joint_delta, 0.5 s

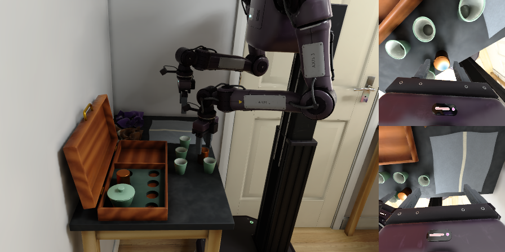R joints -13 5 -20 114 -1 -101 22, 357 -115 167, 0 0 -100, 0 -100 0, 110. L joints -18 13 -33 105 -5 -83 -1, 284 73 67, 0 0 -100, -65 -76 0, 59. Torso joints 945. Base. Camera 454 1040 600, -10 -90 -41, -99 8 6

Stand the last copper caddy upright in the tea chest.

L507498496466504527504500 B500500500
